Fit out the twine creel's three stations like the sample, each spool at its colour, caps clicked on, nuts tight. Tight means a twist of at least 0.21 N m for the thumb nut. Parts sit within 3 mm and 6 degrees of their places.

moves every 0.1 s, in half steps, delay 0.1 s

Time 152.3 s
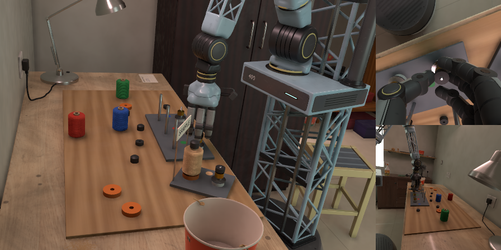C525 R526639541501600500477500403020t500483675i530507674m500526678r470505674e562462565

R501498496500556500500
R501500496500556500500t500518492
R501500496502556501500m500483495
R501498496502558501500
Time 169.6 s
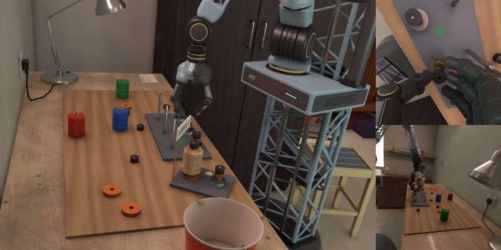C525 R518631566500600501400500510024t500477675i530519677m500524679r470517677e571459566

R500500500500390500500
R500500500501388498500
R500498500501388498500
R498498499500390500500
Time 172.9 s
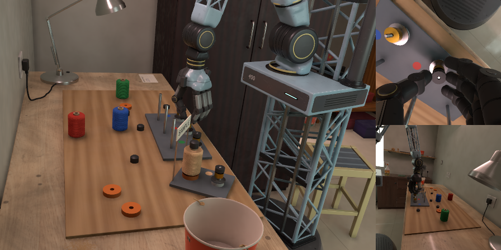C525 R518636566500600500581500441023t500476676i530519677m500523679r470517677e554459587

hold
hold
R500500500500544500500t500505499i500499500m500492497r500499500
R500500500500590500500t500506499
R500500500500612500500m500491497r500498500
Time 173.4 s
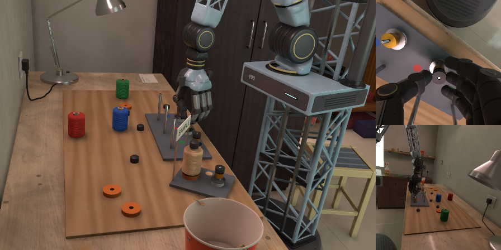C525 R518636566500600500559500419023t500477676i530518677m500523678r470517677e555459585

R500500500500612500500i500499499
R500500500500610500500t500506498
R500500500500610500500
R500500500500612500500e519504460
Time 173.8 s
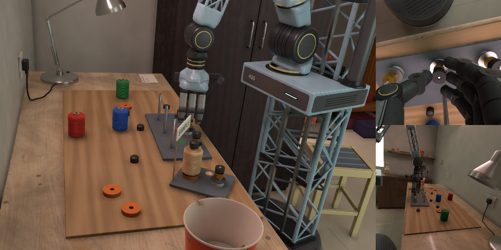C525 R518636566500600500493500400023t500477676i530517676m500523678r470516677e558459580

R499500502500612500500
R500502500500610500500
R498502501500610500500
R498500501500612500500
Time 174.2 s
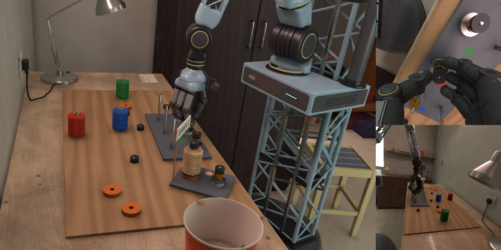C525 R518636566500600500417500444023t500477676i530517676m500523678r470515677e562460570

R499500502500612500500e523510454
R499502504500612500500
R499502504500610500500
R499500504500610500500
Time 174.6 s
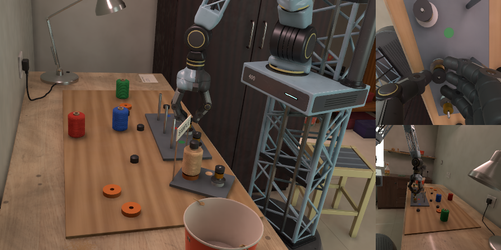C525 R518636566501600500401501511023t500477676i530517676m500523678r470515677e565462563

R501500504502610501500
R501502504502610501500
R501502504500608500500e523520446
R503502505500604500500
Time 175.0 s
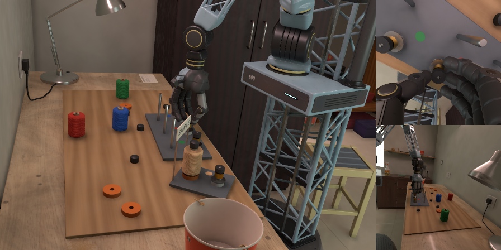C525 R517636566500600499446500584023t500476676i530517676m500522678r470515677e571465551

R503502505501602498500
R503502505501602498500
R503502505500600500500
R503502503502600501500e527530445
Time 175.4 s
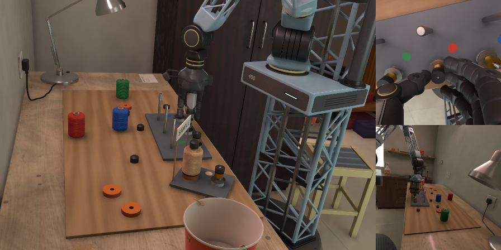C525 R517636566500600499517501599023t500475676i530517676m500522678r470515677e575470541

R503502503502598499500
R503502503501596498500
R503502503500594500500e521534452
R503502503500594500500m500494498
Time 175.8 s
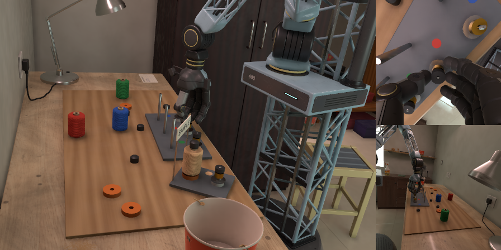C525 R517636566500600499576501564023t500475676i530517676m500522678r470515677e580476531

R503502503501594498500t500503499m500498499
R503502503501592498500t500499500m500501500
R503502503501574498500i500501500r500501500e519532462
R504502501500540500500t500499500i500502500m500501500r500502500
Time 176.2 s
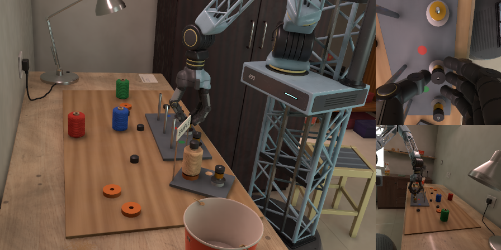C525 R517636566500600499600501507026t500474676i530517676m500523678r470515677e584483522

Rt500499500m500501500
Rt500498500i500503500m500503500r500503500
Rt500497500i500503500r500503500
R500500500r500503500
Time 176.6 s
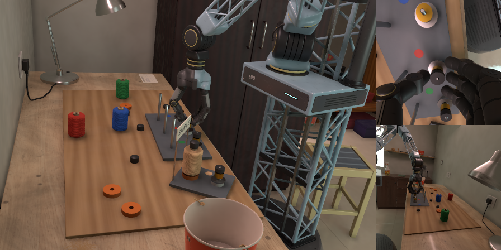C525 R518637566499600499600501502029t500472676i530520676m500525678r470518677e584484522

R499496502
R499490502500498500500t500501500i500503501r500505501
R500484500500490500500i500503501r500505501
R502478501500476500500
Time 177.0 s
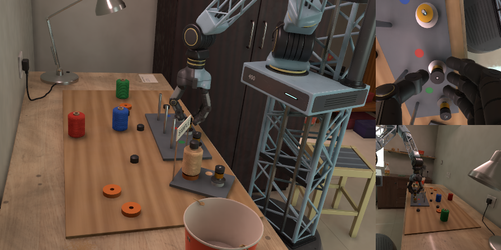C525 R518635566499600499600501503032t500471676i530522677m500526678r470522678e585483522

R502480501500454500500i500502501r500503500
R502490501502430501500i500502501
R500498500502412501500
R500500500500404500500e479466548
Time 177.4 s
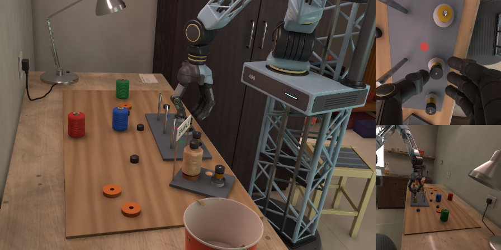C525 R518632566499600500587501549031t500472676i530525678m500526678r470525678e585475531

R499498502500402500500
R500498500500400500500
R500498500500400500500
R500500500500400500500
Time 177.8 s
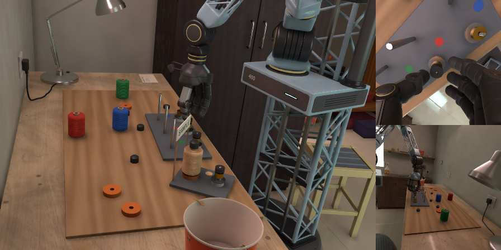C525 R518632566500600500534500594031t500472676i530525678m500526678r470526678e580468542

R500500500500398500500
R500500500500396500500e477478546
R500498500500396500500
R500500500500394500500
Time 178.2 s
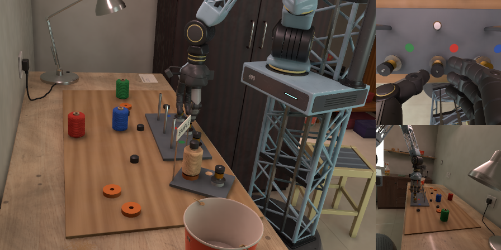C525 R518632566500600500461500592031t500472676i530525678m500526678r470526678e575463552

R500500500500392500500
R499500502500392500500
R500498500500392500500
R500498500500392500500
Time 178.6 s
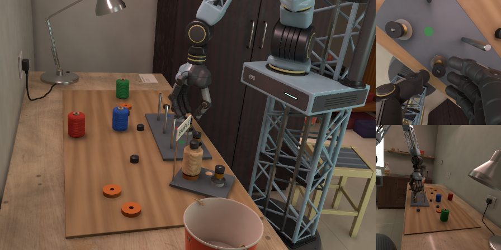C525 R518632567500600500407500538031t500472676i530525678m500526678r470526678e571460563

R500500500500390500500
R500500500500390500500e483494533
R500500500500390500500
R500498500500392500500
